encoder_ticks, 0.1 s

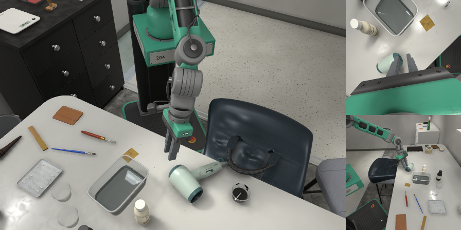R joints 6 15 46 69 15 40 68, 595 -128 105, 15 -21 -97, -99 -11 -12, 24. Torso joints 531. Camera 1061 -260 838, -63 19 -75, 28 96 1
2118,2220,2570,2831,2214,2497,2823,24,531

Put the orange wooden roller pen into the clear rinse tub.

2253,2211,2558,2840,2100,2585,2886,28,531
